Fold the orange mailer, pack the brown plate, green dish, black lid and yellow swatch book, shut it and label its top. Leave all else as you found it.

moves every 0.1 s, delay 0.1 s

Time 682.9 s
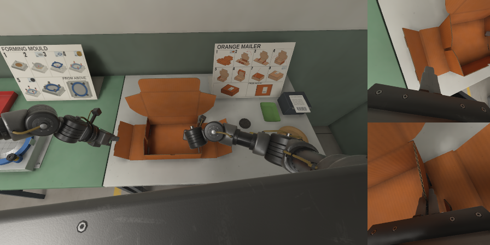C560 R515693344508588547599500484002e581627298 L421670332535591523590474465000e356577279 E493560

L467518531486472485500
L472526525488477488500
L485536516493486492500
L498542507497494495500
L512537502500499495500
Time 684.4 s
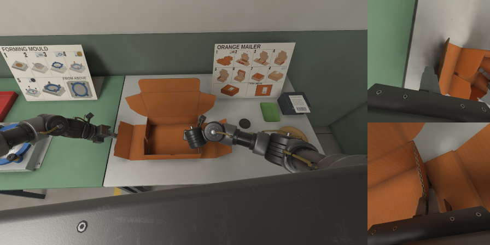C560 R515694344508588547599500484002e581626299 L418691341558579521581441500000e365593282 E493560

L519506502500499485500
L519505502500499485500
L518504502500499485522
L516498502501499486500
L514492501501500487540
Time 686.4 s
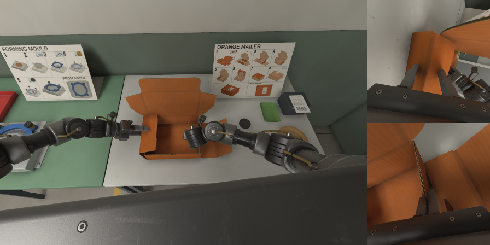C560 R515693345508588547599500483002e581626299 L455677342574563523565424501044e371600283 E493560

L507503501502498521493
L502504501503497522500
L502505501503497522496
L501506501503497521497
L501507501503498521495
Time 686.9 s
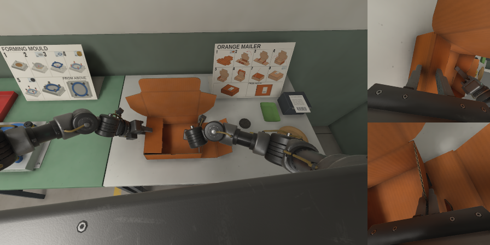C560 R515693345508588547599500484002e581626299 L457678342546583530587451501035e375597290 E493560

L500508501503498521500
L499508501503499521492e525498524
L499511502504499521500
L500514503505499521494
L499517505505498519496
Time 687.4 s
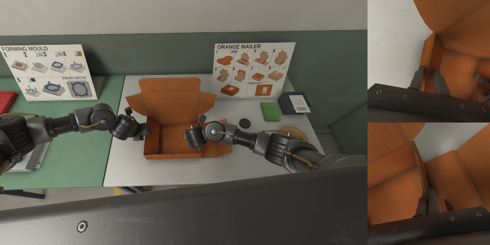C560 R515693345508588547599500483002e581626299 L456681342514591538599484501021e387598300 E493560

L500518506505499515492
L498519507505499510494
L496521508505500506487
L496523509504500503500
L494524507
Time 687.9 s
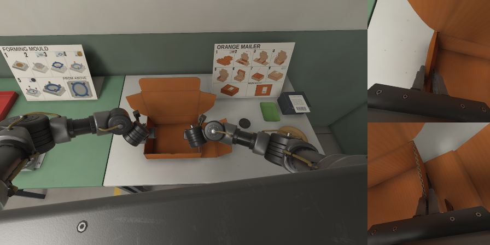C560 R516693346508588547599500483002e581626300 L455686345499588547600500502013e394601303 E493560

L496525505500500502500
L496525504499500502494e508504501
L497519502499500502488
L498518501
L498519501
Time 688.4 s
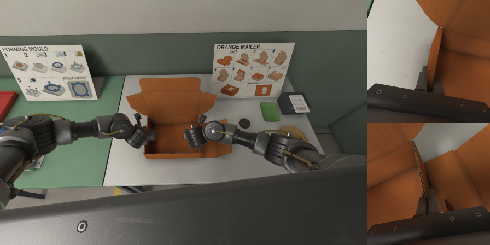C560 R516694346508588546599500483002e581626300 L454690346499588548600501501009e395602303 E493560

L498520501
L498521501
L498522501
L498523501498499502509
L498524501
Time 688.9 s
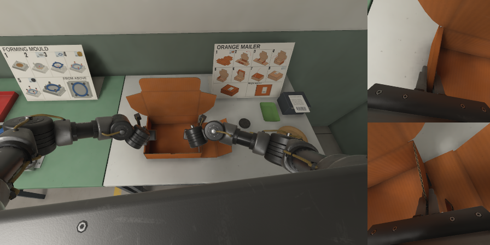C560 R516694346508588546599500483002e581626300 L454691346499587549600500501009e394602302 E493560

L498524501
hold
L498517503
hold
hold
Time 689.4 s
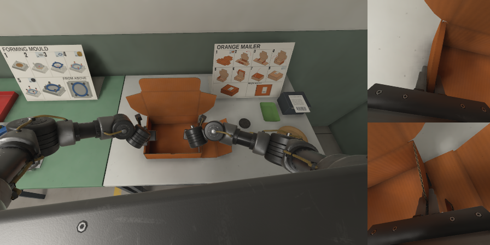C560 R515694345508588547599500483002e581626300 L454693345498589545600501502010e396603302 E493560

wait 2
Re500496507
Re497491514
Re495486521
Re493483524
Re491482526
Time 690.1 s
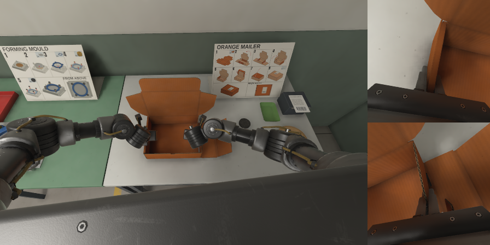C560 R515694345508588547599500483002e579623306 L454693345498589545600501502010e396603302 E493560

Re490480527
Re488478528
Re489479524
hold
hold
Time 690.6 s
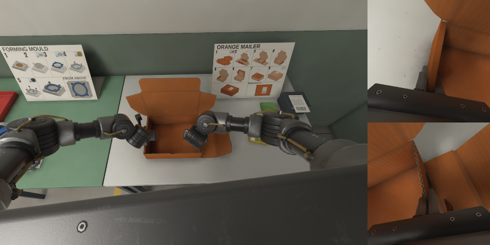C560 R515694345508588547599500483002e574614316 L454693345498589545600501502010e396603302 E493560

hold
R502506502500500500516 L498510503502500500500
R501504502500500500519e502503497 L498506503502500499500
R501498502e505507492 L498505503503500499500
R500488500499500501500e508511487
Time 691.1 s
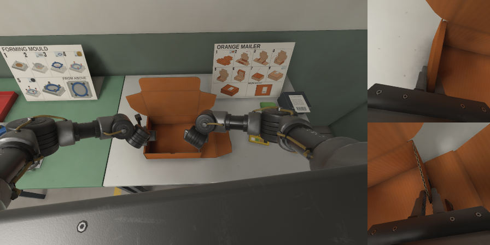C560 R516694345508588546599500483021e575615313 L454693344499589545600500502010e394603300 E493560

R501480498495497505500e516511484 L499505503
R502475497490493509500e524505488
R503468496483488515500e534492498
R506461495479485520497e544475510
R517461496482486520500e557464512
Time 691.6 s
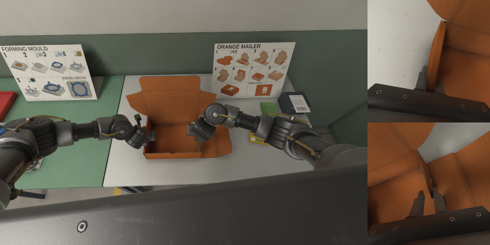C560 R516682343490594532599513493021e588615311 L454693344500589546600500502010e395603301 E493560

R529467499488490518491e564466501
R541477503495495516500
R549485506500499514496
R554494506502501510500
R555500506502501508500
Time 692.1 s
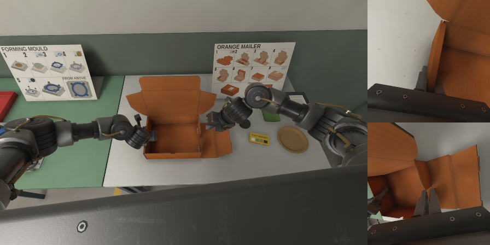C560 R533669343462591519592539502006e618603302 L454693344499589546600500502010e395603301 E493560

R555507504501500505500
R554513503500500503494
R550523503500500502500
R541532502
R523539502500500501500
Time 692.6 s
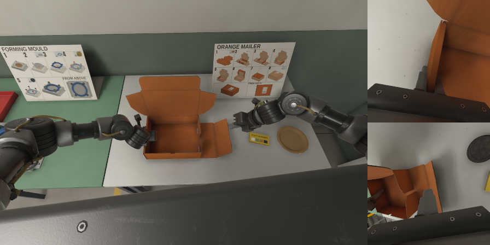C560 R559675344456587520589545502000e633597289 L454693344499589546600500502010e395603301 E493560

R504540501500500502500
R487533500500500505500e487518499
R482524500500501506500
R486513501500501505500
hold
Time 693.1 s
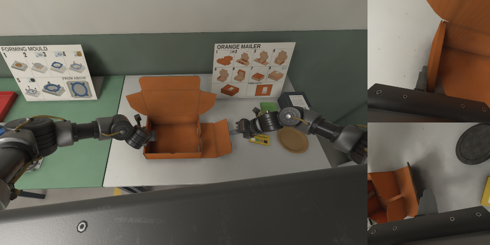C560 R558690344450584520586551502000e628605287 L454693344499589546600500502010e395603301 E493560

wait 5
R500501501
hold
hold
hold
R493503501500500505500
R486505501500500511500
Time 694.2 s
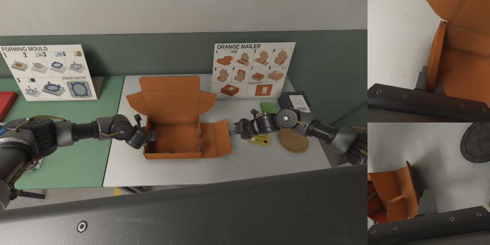C560 R557691344448583520585553502000e628605287 L454693344499589546600500502010e395603301 E493560

R481506500499500515500
R481505501499500515500
R482505501500500515500
R482504500500501515522
R484498501500501514500
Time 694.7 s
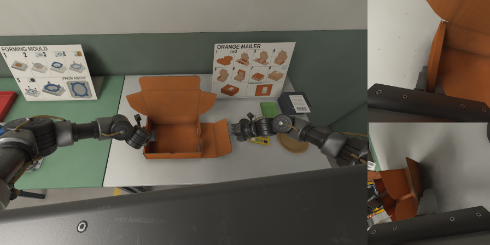C560 R548693344429568520569572501000e623611285 L454693344499589546600500502010e395603301 E493560

R486491500499500513540
R486486501500500513539
R485484501500500513539
R481483501500500512500
R478483500500500510514
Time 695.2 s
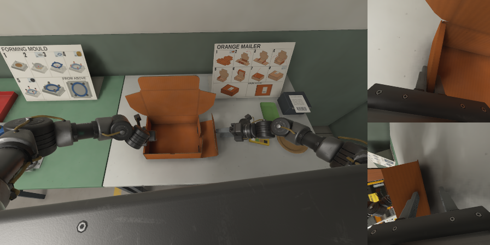C560 R542687344416551520552585501057e621614283 L454693344500589546600500502010e394603301 E493560

R475485500499500507500
R475488500499500504500
R475489501
R476490501500500499497
R476491501500500497500
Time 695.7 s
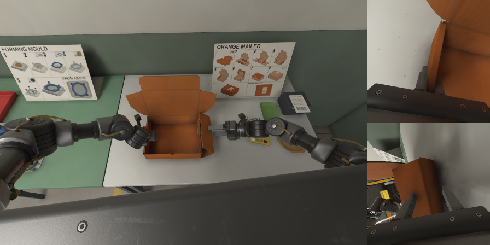C560 R531680344413546520547589500061e619616283 L454693344499589546600500502010e395603301 E493560

R476492501500500495492
R476495501500500492500e494500510
R476497501500500488495
R478500500501500484500
R482501500501501481495
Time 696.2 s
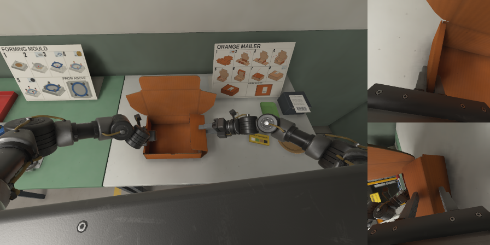C560 R520677344421558520560580501049e615616288 L454693344499589546600500502010e395603301 E493560

R488502500502502479500
R494503501503503479493
R497504501504502479495
R498505501504502479495
R498506501504502479500
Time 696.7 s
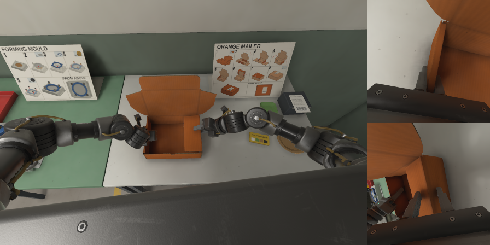C560 R516678344447580527584555502038e609616295 L454693345499589546600500502010e395603301 E493560

R500507501504502479490
R499507501504502479500
R499507501504502479495
R500510502505502480500
R499513503506501481494
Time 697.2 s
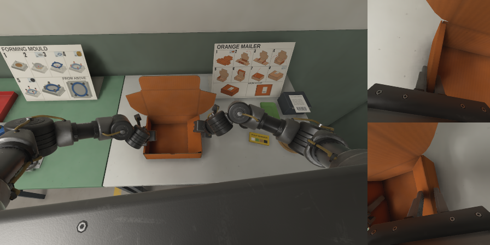C560 R518680344482591536598519501021e595618304 L454693345499589546600500502010e395603301 E493560

R500516504507501482495
R499518505507500485492e474504506
R500519507506500490500e488498507
R502521508505500494490
R505522508503501498500
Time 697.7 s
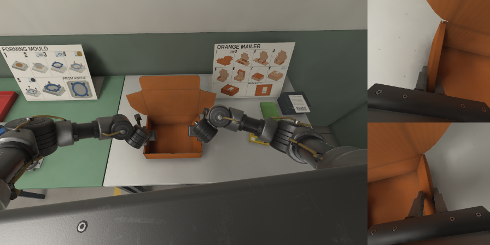C560 R517685346499589546600501502023e585619308 L454693345499589546600500502010e395603302 E493560

R506522506
R504523505500500499492
R504523504499500497485
R502521503
R502521501
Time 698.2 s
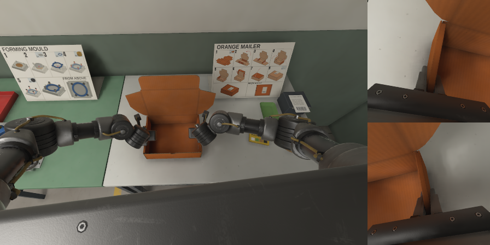C560 R519689348500588548600499502009e586617310 L454693346499589546600500502010e395603302 E493560

R502522501
R502521501498501498497
R502521501
R501521502
R502519501499501498509
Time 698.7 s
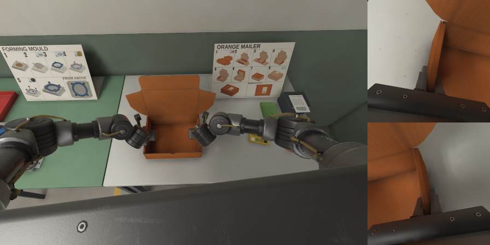C560 R519692348499588548600500502009e587616311 L454693345499589546600500502010e395603302 E493560

R502520501
R501518502
R501517503
hold
hold
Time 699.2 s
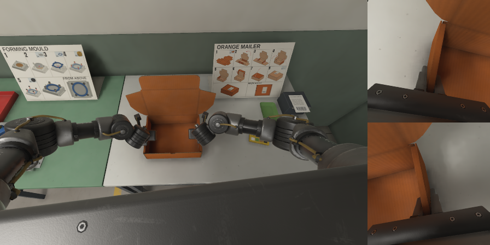C560 R519693347500589545600499501010e585617310 L454693346499589546600500502010e395603302 E493560

hold
R501507503503500500510 L500503504501501500510
R501498503503500501519 L501499506501501500518
R501491503503500501500e506495502 L501494506
R500485502502500501516e503497500 L500490504501500500507
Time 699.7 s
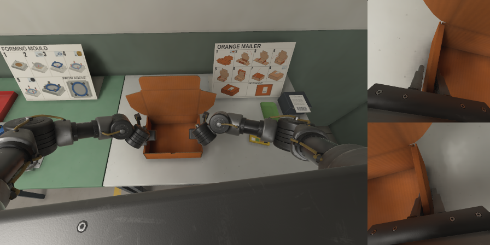C560 R519692346499589545600500501029e587617307 L454691345500589546600500501028e395602300 E493560

R499477496495499504500e500504493 L500488500
R498470490486498508503e495508492 L499486497499500499503
R495464487478496511500e494492511 L500480493491501495500e492488504
R492462486474493511500e500466535 L500473489482502490500e489480507
R491470490481482507500e510455540 L499468484476503488500
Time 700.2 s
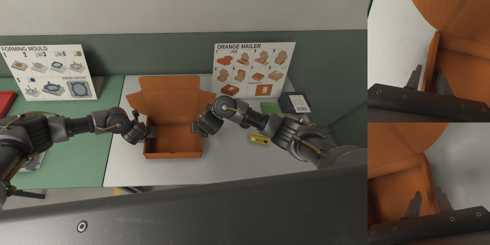C560 R517677342485596524599514506036e586614312 L454683343506593537600494500034e391598303 E493560

R492483494493470503500e515459531 L497469480476505488503
R490491496502462503500e514466523 L496474480485512493500
R488493496505460503503e510474516 L496483482496521497500
R487495498506459503500 L495490483504527500500
R486496499506459503500 L494494485507528500500
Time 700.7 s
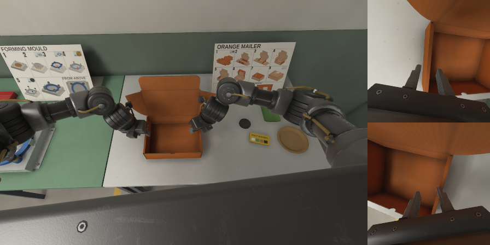C560 R511671340472595510579517559039e591599322 L452672335520597516596483478037e383589302 E493560

R485497500506460503500 L495496485508528500500
R484497499507460503500 L494497484508528500503
R484498499507461503500 L494497483508528501500
R485497499507460503500 L494497481507529501500
R485497499507460503500 L494497481507529500500
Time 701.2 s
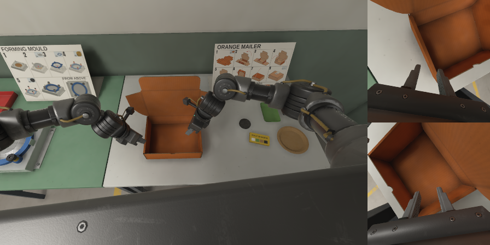C560 R504670340464593498524511596039e587596326 L450670326527595517575490434040e374588296 E493560

R485498499507460503500e482486513 L493497482507528500500
R485498499507461503500 L493498482508528500500
R486497499506462502500 L494498483508527500500
R491498499504474501500 L496499488505519500500
R497499500502488501500
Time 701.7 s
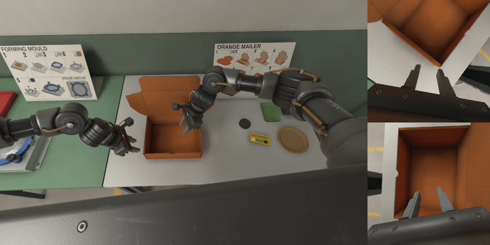C560 R498669340465593486464501593039e578589332 L447669318534593515540500408040e367586289 E493560

R500500500 L500499499
L501499500
R501500499500500500500
B500500498
R499500500 B499500492
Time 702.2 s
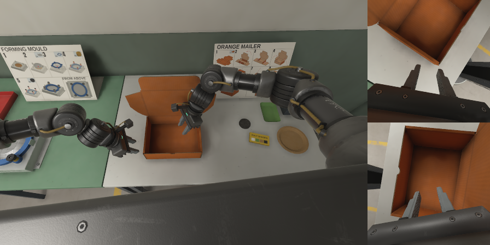C560 R497669339465593486461500592039e578589331 L447669318535593514538500408040e366586289 E493560

B497500483
B494500473
R503500499 B493500464
R503500499 L502500499 B491500455
L502500500 B489500447
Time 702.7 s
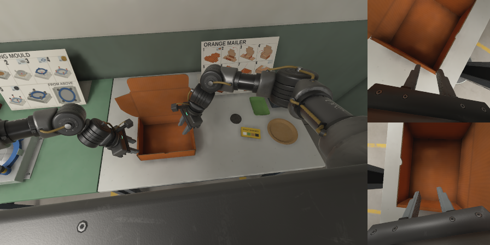C560 R498669340465593486462500592039e575589334 L447669318535593514538500408040e365586286 E493560

B488501441
B487501434
R501500499 B486501430
B485501425
B484501421
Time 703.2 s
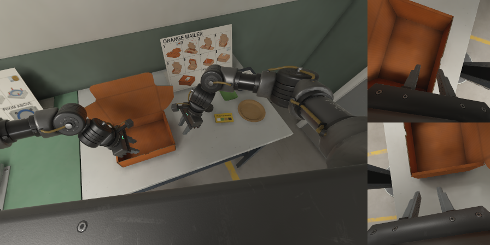C560 R498669339465593486462500592039e578589331 L447669318535593514538500408040e367586289 E493560

B484501418
B484501418
B484501418
R500500500 B484501420
B485501422
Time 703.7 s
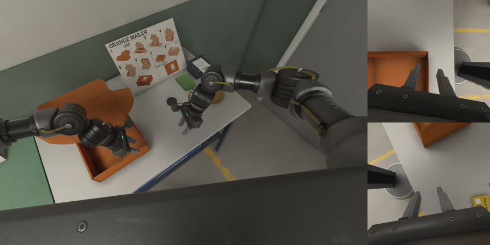C560 R498669339465593486462500592039e578589331 L447669318535593514538500408040e367586289 E493560

B486501427
B487501432
B487501436
B489501444
B491501453
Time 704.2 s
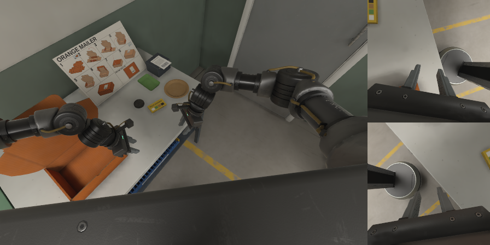C560 R498669340465593486462500592039e578589331 L447669318535593514538500408040e367586289 E493560

B493501461
B494501469
R498500500 L498500500 B496501479
B498501489
B503501496
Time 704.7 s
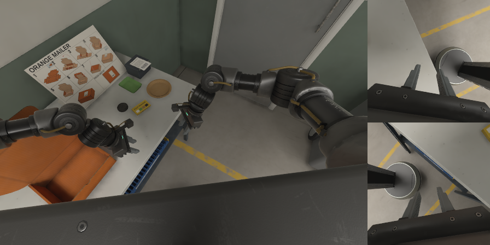C560 R497669340465593486462500592039e577589332 L447669318534593514538500408040e366586289 E493560

B512501499
L499501501 B523500498
B534500494
R500502504 B545500492
B554500493
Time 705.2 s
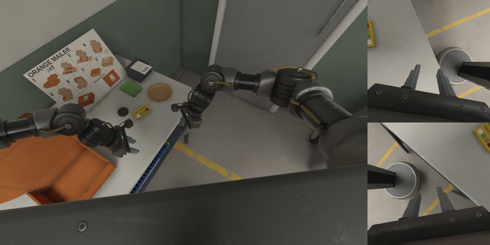C560 R498669340465593486462500592039e578589332 L447669319535593514538500408040e367586290 E493560

B560499493
B564499494
B567499495
B568499496
B566499496
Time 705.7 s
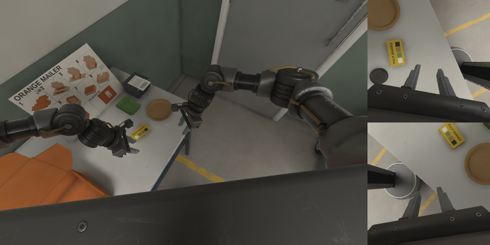C560 R498669340465593486462500592039e578589332 L447669318535593514538500408040e367586289 E493560

B562499497
B557499498
B547499499
B539499500
B528499501
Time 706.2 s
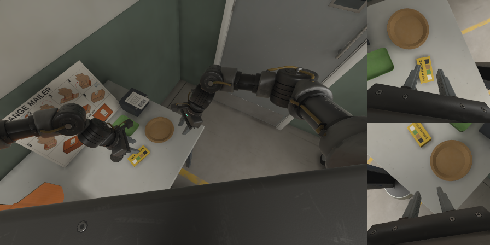C560 R498669339465593485462500592039e578589330 L447669318535593514538499408040e367586288 E493560

B516499501
hold
hold
hold
hold
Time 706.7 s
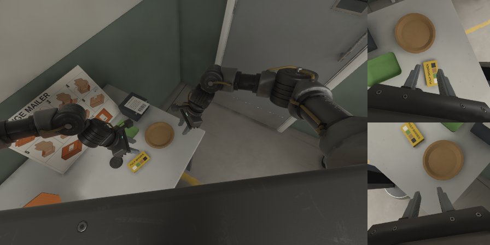C560 R497669340465593486462500592039e577589332 L447669319535593514538500408040e366586289 E493560

hold
hold
hold
hold
R495513516502500497500 L497514517499500503500 B500500500
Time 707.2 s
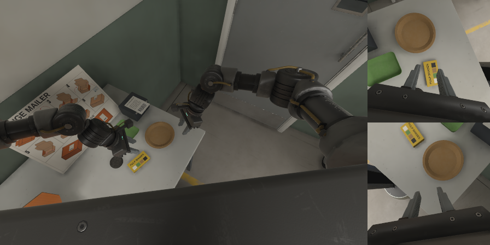C560 R497669339465593486462500592039e578589331 L447669318535593514538500408040e367586288 E493560

R489528534503500494500 L494528535497500507500
R486538544503500491500 L493538546496499508500
R487539541503499492500 L493538543496499508500
R490535526503499495500 L496535527
R493528511 L501528513
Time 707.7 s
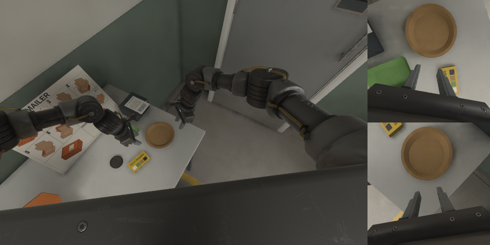C560 R492685355475596488460501592039e555591330 L445685335525596509539499408040e380591297 E493560

R497517502 L502516502501500501500
L502506500
hold
hold
hold
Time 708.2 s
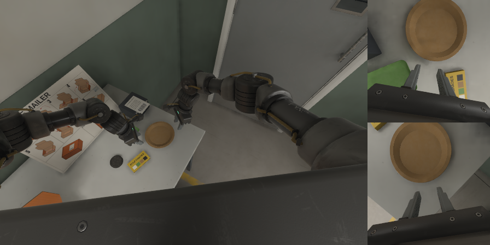C560 R491689356476596490461500592039e550593330 L445689336524597510539500408040e382594298 E493560

hold
R501499499
R501499497 L501499499
L501499499
hold
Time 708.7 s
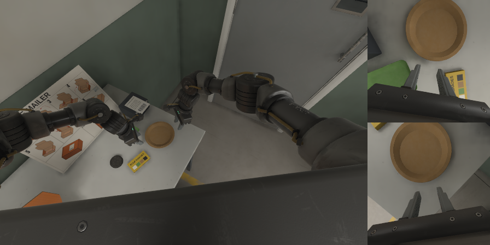C560 R491689356476596490461500592039e551593330 L445689336524597510539500408040e382594299 E493560

hold
hold
R498507498 L501508500
R497515497 L503516500
R496519496 L504520500
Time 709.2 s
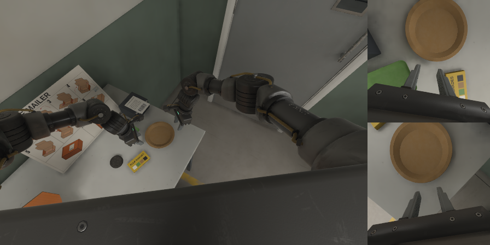C560 R491692355476596490461500592039e549594329 L445692336524597510539500408040e384595299 E493560

R496517497 L504516501e509506502
R493510497 L507510502
R492504496 L509503504
R490501496 L510500504
R491500496 L509500504
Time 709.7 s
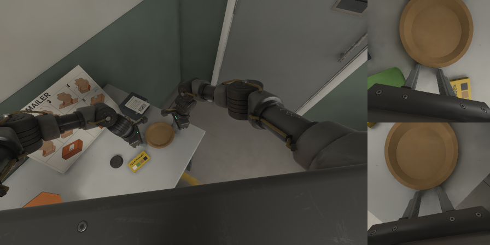C560 R488696354476596490461500592039e544597327 L449696337524597510539500408040e388598300 E493560

R494500497 L506500503
R494499497500500500500
hold
hold
R495500497
